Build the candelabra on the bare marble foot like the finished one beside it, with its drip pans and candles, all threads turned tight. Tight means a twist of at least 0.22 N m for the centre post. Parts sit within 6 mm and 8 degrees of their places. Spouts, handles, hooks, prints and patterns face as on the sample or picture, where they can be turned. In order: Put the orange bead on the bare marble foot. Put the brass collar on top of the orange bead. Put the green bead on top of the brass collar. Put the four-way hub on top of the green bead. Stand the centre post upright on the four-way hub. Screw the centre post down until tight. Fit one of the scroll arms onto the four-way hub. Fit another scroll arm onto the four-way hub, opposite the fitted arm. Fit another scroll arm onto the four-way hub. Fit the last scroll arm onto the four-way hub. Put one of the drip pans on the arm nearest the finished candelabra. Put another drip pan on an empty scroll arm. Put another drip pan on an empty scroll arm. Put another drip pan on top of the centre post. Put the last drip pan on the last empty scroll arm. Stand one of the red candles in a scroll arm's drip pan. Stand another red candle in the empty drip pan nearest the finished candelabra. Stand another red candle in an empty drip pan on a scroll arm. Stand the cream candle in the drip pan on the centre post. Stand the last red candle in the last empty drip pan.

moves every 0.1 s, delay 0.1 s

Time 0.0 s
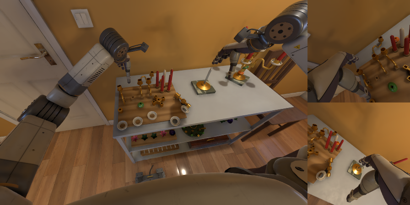C550 R576568359500600500482500598096t515488623i521606624m504606625r487607622l472604602e632557282 L466587375500600500518500402096t515512623i521394624m504394625r487393622l472396602e411574304 E489551

hold
R500498500 L500498500
R500492500e500492500 L500492500e500492500
R500484500e500483500 L500484500e500484500
R500476500e500478501 L500476500e500477500
R500471499e498478503 L500471499e501474501
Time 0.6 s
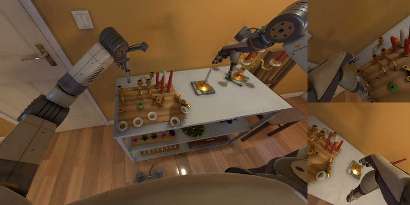C550 R576568359500600500482500598096t515488623i521606624m504606625r487607622l472604602e632556282 L466586375500600500518500402096t515512623i521394624m504394625r487393622l472396602e411572304 E489551

R500471500e499477503 L500471500e501473501
R500474501e500475501 L500473500e500474501
R500479500e500478500 L500479500e500478500
R500479500e500478499 L500479500e500479500
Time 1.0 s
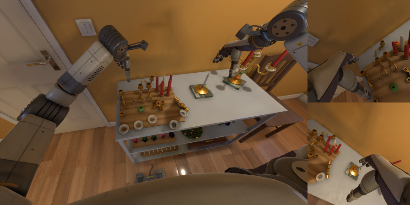C550 R576566359500600500482500598096t515488623i521606624m504606625r487607622l472604602e631556283 L466584375500600500518500402096t515512623i521394624m504394625r487393622l472396602e411572305 E489551

R500479500e500478499 L500479500e500479500
R500479500e500478499 L500479500e500479500
R500479500e500479499 L500480500e500479500
R500483500e501478497 L500483500e500480499
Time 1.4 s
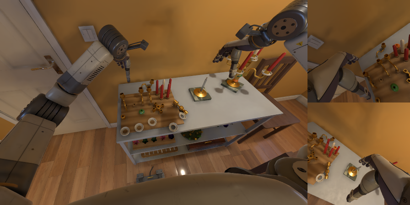C550 R576567359500600500482500598096t515488623i521606624m504606625r487607622l472604602e631556283 L466585375500600500518500402096t515512623i521394624m504394625r487393622l472396602e411572305 E489551

R500488500e502481496 L500489500e499485499
L500496500
hold
hold
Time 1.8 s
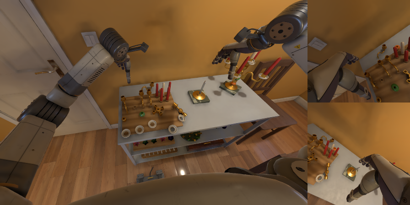C550 R576568359500600500482500598096t515488623i521606624m504606625r487607622l472604602e632557282 L466587375500600500518500402096t515512623i521394624m504394625r487393622l472396602e411574304 E489551

hold
hold
hold
B500500496
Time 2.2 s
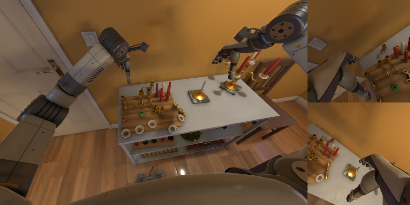C550 R576568359500600500482500598096t515488623i521606624m504606625r487607622l472604602e632557282 L466586375500600500518500402096t515512623i521394624m504394625r487393622l472396602e411574304 E489551

B501500488
B503500478
B504500469
B505500461
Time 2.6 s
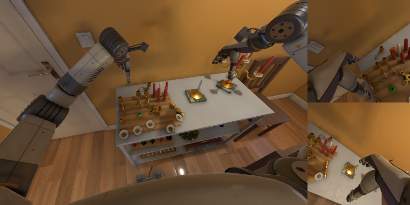C550 R576568359500600500482500598096t515488623i521606624m504606625r487607622l472604602e632557282 L466586375500600500518500402096t515512623i521394624m504394625r487393622l472396602e411574304 E489551

B506500453
B507501446
B507501439
B508501432
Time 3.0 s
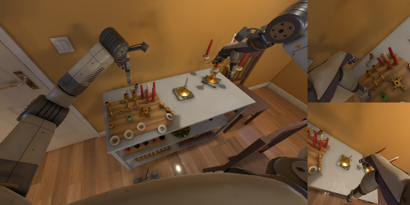C550 R576568359500600500482500598096t515488623i521606624m504606625r487607622l472604602e632557282 L466586375500600500518500402096t515512623i521394624m504394625r487393622l472396602e411574304 E489551

B509502427
B511503422
B511503420
B511504416
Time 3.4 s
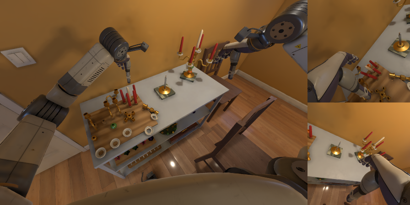C550 R576568359500600500482500598096t515488623i521606624m504606625r487607622l472604602e631557285 L466586375500600500518500402096t515512623i521394624m504394625r487393622l472396602e409573301 E489551

B510505415
B511506414
B511506414
B510507416
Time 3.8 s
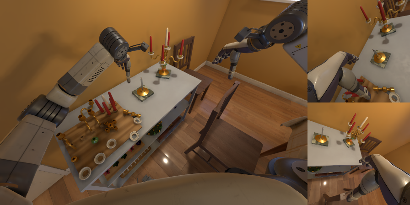C550 R576568359500600500482500598096t515488623i521606624m504606625r487607622l472604602e632557282 L466586375500600500518500402096t515512623i521394624m504394625r487393622l472396602e411573304 E489551

B508507418
B508507422
B507507425
B506507429
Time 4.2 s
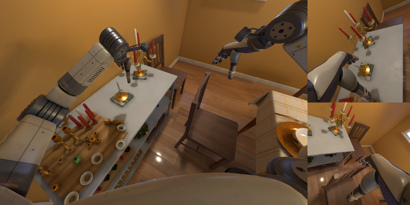C550 R576568359500600500482500598096t515488623i521606624m504606625r487607622l472604602e632557281 L466586375500600500518500402096t515512623i521394624m504394625r487393622l472396602e411573304 E489551

B505507435
B505506442
B504505448
B502505456
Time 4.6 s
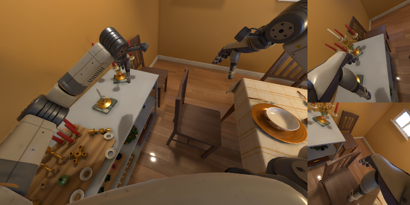C550 R576568359500600500482500598096t515488623i521606624m504606625r487607622l472604602e632557281 L466586375500600500518500402096t515512623i521394624m504394625r487393622l472396602e411573304 E489551

B501504466
B502503474
B501502483
B500501492
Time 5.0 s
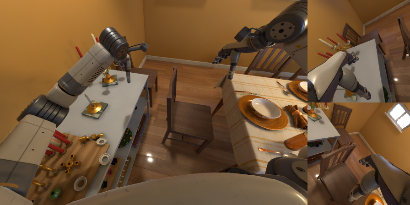C550 R576568359500600500482500598096t515488623i521606624m504606625r487607622l472604602e632557282 L466586375500600500518500402096t515512623i521394624m504394625r487393622l472396602e411573304 E489551

hold
hold
hold
hold
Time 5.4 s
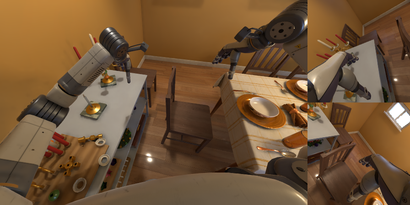C550 R576568359500600500482500598096t515488623i521606624m504606625r487607622l472604602e632557282 L466586375500600500518500402096t515512623i521394624m504394625r487393622l472396602e411574304 E489551

hold
E505500
E524498
E555496
E590493
E619491
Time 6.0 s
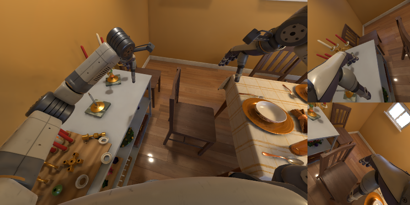C549 R590568349500600500494500600096t515488623i521606624m504606625r487607622l472604602e637557265 L484587378500600500506500400096t515512623i521394624m504394625r487393622l472396602e420574314 E496550

E635490
E635491
E621492
E593494
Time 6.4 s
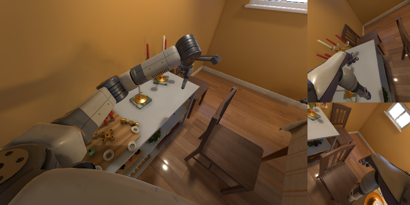C547 R637569284500600500547500588096t515488623i521606624m504606625r487607622l472604602e633557189 L560587365500600500453500412096t515512623i521394624m504394625r487393622l472396602e473574343 E528548

E556496
hold
hold
hold
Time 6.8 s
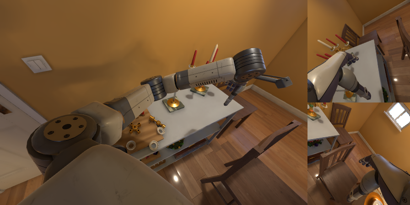C546 R645569248500600500567500574096t515488623i521606624m504606625r487607622l472604602e618558157 L591587345500600500433500426096t515512623i521394624m504394625r487393622l472396602e501575346 E542547

hold
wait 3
Li499500500m500508500r500503501
Li497500500m500530494r500525500l501510505
Li495500500m501553474r501555484l504540505
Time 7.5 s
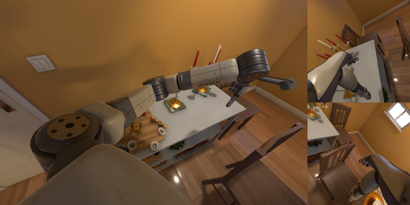C546 R645569247500600500568500573096t515488623i521606624m504606625r487607622l472604602e617558156 L592587345500600500432500426096t515512623i520394624m504406625r487401623l472398603e502575346 E542547

Li495500500m502551453r502559458l507562483
Lm502529457r502537446l506551456
Lr501512463l503524456
Lr501501485l500502474
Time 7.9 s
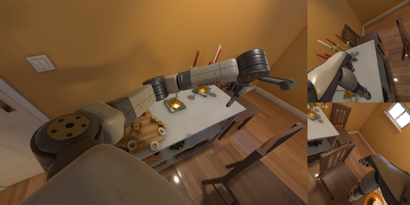C546 R645569247500600500568500573096t515488623i521606624m504606625r487607622l472604602e617558156 L592587345500600500432500426072t515512623i515395624m506456576r489460570l479462569e502575346 E542547

Lr501500496l500500494
L499500501t500497501i500506501l500499497
L487502506499500499500t500488502i500517502r500500499
L472504514498500498500t500489501i500516501
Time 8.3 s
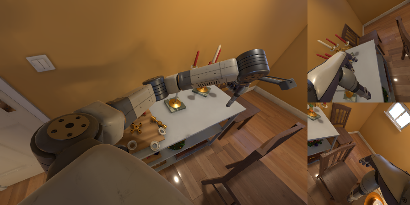C546 R645569247500600500568500573096t515488623i521606624m504606625r487607622l472604602e617558156 L590588345500600500432500426064t515508624i515402625m506456575r490460566l478461561e500575346 E542547

L456507523498499497500t500488500i500513500
L448508527497499497500t500491500i500504500
L444509528497499497500t500493500
L444509529497499497500t500492500i501511500m500500499r500500499l501500499e436509511
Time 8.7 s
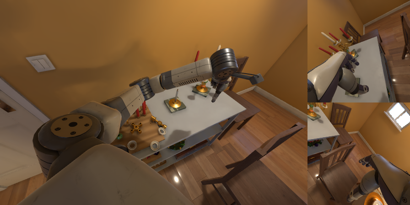C546 R645569247500600500568500574096t515488623i521606624m504606625r487607622l472604602e617558156 L572591355505600496433500426045t515495625i515414625m506456575r490460566l478461560e481581352 E542547

L445509528497499497500t500499500i500502500m500501500r500500499
L445508528497499497500t500499500i500501500r499500500
L445508528497499497500t500498500r500500501
L444509528497499497500
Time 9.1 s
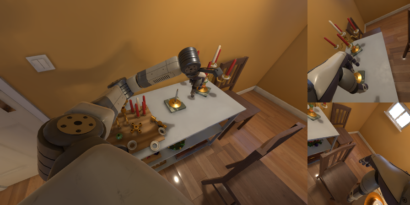C546 R645569247500600500568500574096t515488623i521606624m504606625r487607622l472604602e617558156 L550594366509599493434501425039t515491625i515417626m506457575r490460566l479461559e455583353 E542547

L444509528497499497500
L445509528497500497500
L444508529497500497500
L445509528497499497500e438473481
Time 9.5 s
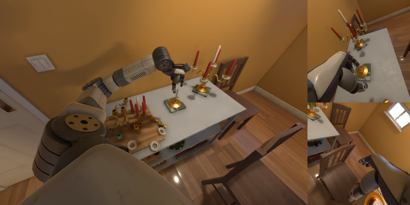C546 R645569247500600500568500574096t515488623i521606624m504606625r487607622l472604602e617558156 L529597377514598489434500425037t515490625i515417626m506457575r490460566l479461559e429579349 E542547

L445509528497499496500
L444509528497499496500
L444509528497499497500
L444509528497499497500
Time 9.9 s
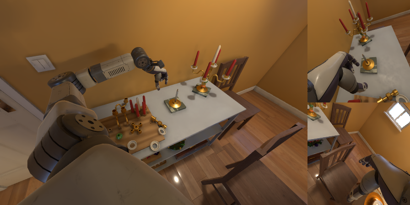C546 R645569247500600500568500574096t515488623i521606624m504606625r487607622l472604602e617558156 L507601388518597485435500424037t515489625i515417626m506457575r490460566l479461559e408564340 E542547

L445509528497499497500
L445508529497499496500
L445509529497499496500
L445511528497499496500
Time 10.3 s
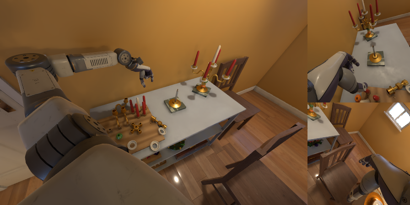C546 R645569247500600500568500573096t515488623i521606624m504606625r487607622l472604602e617558156 L486604399523595481436500423037t515489625i515417626m506457575r490460566l479461559e400543334 E542547

L448518527497499497500
L452528524497499497500
L463541519
L473552513498500498500
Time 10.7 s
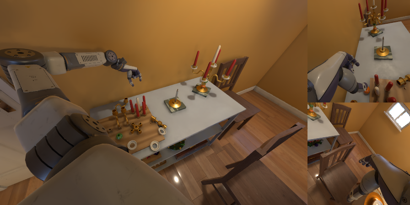C546 R645569247500600500568500574096t515488623i521606624m504606625r487607622l472604602e617558156 L467614409527594478438500422037t515489625i515417626m506457575r490460566l479461559e400545333 E542547

L486558507
L494563502499500499500
L500563500
L501561500
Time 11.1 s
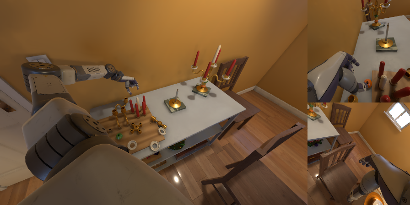C546 R645569247500600500568500573096t515488623i521606624m504606625r487607622l472604602e617558156 L463638410529593477437500422037t515489625i515417626m506457575r490460566l479461559e403559337 E542547

L500554500
L500545499500499500500
L500528500
hold
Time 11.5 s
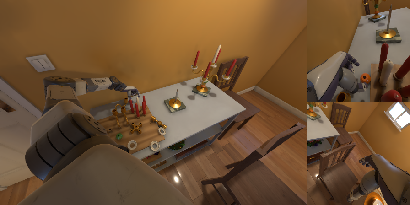C546 R645569247500600500568500573096t515488623i521606624m504606625r487607622l472604602e617558156 L463656410529593476438500422037t515489625i515417626m506457575r490460566l479461559e408572338 E542547

hold
hold
hold
L500500500
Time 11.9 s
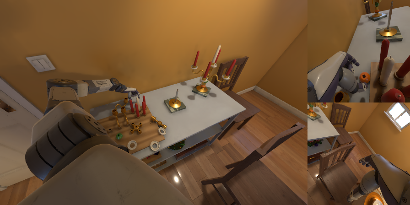C546 R645569247500600500568500573096t515488623i521606624m504606625r487607622l472604602e617558156 L463656410529593477438500422037t515489625i515417626m506457575r490460566l479461559e408572338 E542547

L500501500
L501509499500501500500
L502518499
L503525499
L503525499
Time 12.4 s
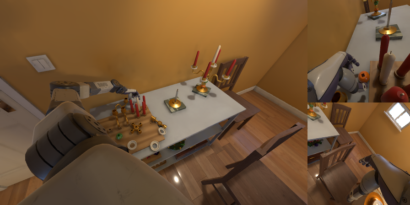C546 R645569247500600500568500573096t515488623i521606624m504606625r487607622l472604602e617558156 L464662410529593477437500422037t515489625i515417626m506457575r490460566l479461559e410577338 E542547

L503521498
L502517497
L501510498
hold
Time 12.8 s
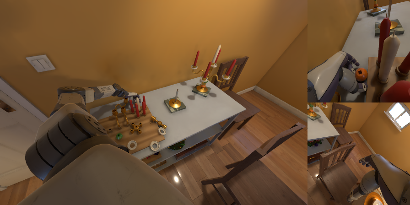C546 R645569247500600500568500573096t515488623i521606624m504606625r487607622l472604602e617558156 L465668409529593477437500422037t516490625i515417626m506457575r490460566l479461559e413582338 E542547

hold
hold
Lt499501500
hold
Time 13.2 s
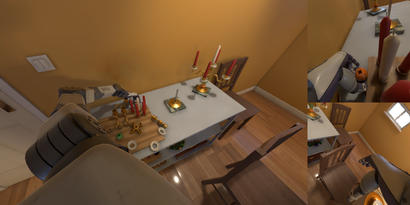C546 R645569247500600500568500573096t515488623i521606624m504606625r487607622l472604602e617558156 L465669409529593476437500422037t516490624i515417626m506457575r490460566l479461559e413582338 E542547

hold
hold
hold
hold
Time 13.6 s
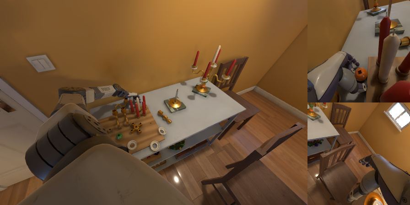C546 R645569247500600500568500573096t515488623i521606624m504606625r487607622l472604602e617558156 L465669410529593476437500422037t515490624i515417626m506457575r490460566l479461559e413582338 E542547

hold
hold
hold
hold
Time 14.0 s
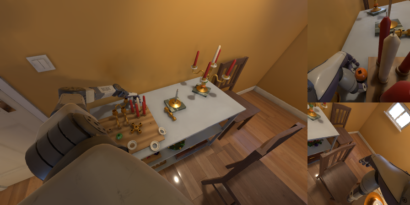C546 R645569247500600500568500573096t515488623i521606624m504606625r487607622l472604602e617558156 L465668409529593476437500422038t515490624i515417626m506457575r490460566l479461559e413582338 E542547

hold
Lt499500500
L500501500t498500500
L500498500
L500499500500500500500
L500504500e502499502
L501507499t501500500
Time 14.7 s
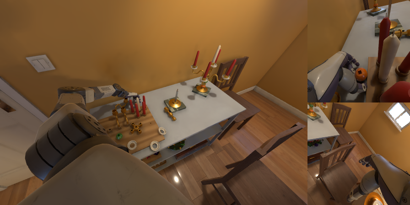C546 R645569247500600500568500573096t515488623i521606624m504606625r487607622l472604602e617558156 L465668409529593476437499422038t514490624i515417626m506457575r490460566l479461559e413581338 E542547

hold
hold
hold
Lt501495500i500505500
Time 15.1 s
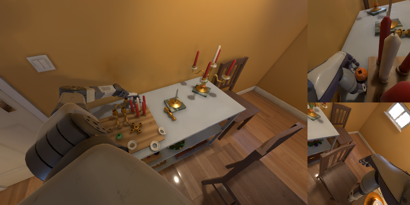C546 R645569248500600500568500574096t515488623i521606624m504606625r487607622l472604602e617558156 L465669410529593476437499422038t514490624i515417626m506457575r490460566l479461559e413581339 E542547

hold
Li500505500
Lt500495500i499505500
Li499505500
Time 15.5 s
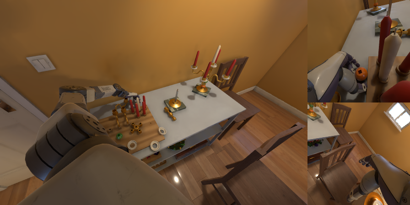C546 R645569248500600500568500573096t515488623i521606624m504606625r487607622l472604602e617558156 L465669410528593476437499422035t515489624i515422626m506457575r490460566l479461559e413581339 E542547

Lt500499500i500505500
Li500506500m500499500
Lt501495500i501505499m500499499r500500499
Lt501488500i501509498m500500497r500500497l500500498
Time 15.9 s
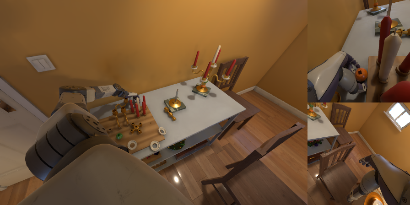C546 R645569247500600500568500573096t515488623i521606624m504606625r487607622l472604602e617558156 L465669410528593476437499422033t515490624i515428626m506457574r490460566l479461559e413581339 E542547

Lt501481498i502514496m500500497l500500497
Lt501482498i502513497m500500497r500500497
Lt501482497i502514496m500500497r500500497l501500497
L502496499m500500497r500500497
